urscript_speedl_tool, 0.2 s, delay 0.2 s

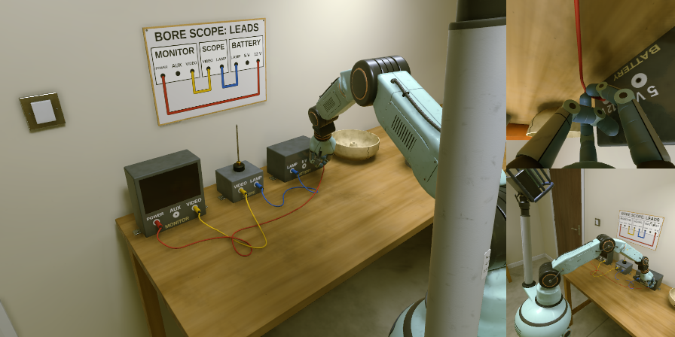R 243 580 1172, 11 90 41, -66 -24 71, 15, tips 0 28 100, 10 -4 143, -5 -6 141. Base. Camera 629, -1 45 89, 100 3 0

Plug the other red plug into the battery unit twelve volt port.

speedl(in_tool([-0.002, 0.000, 0.003, 0.00, 0.00, 0.00]), a=5)
rq_move(252)
set_thumb([0.000, 0.000, -0.010])
set_index([0.005, 0.008, 0.006])
set_middle([-0.006, 0.004, 0.006])
set_base([0.000, 0.000, 0.00])
